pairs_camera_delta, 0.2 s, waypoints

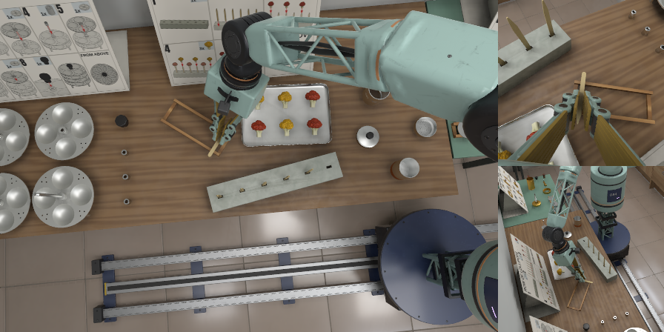R -76 -87 955, -23 47 85, -85 -52 5, 9. Base. Camera 1807, 0 -13 -99

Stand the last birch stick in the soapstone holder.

position x=+13 y=+0 z=-39 rotation rx=+3.8 ry=-2.7 rz=+1.4 grip=-3 | base forward=+0 left=+0 turn_left=+0.0
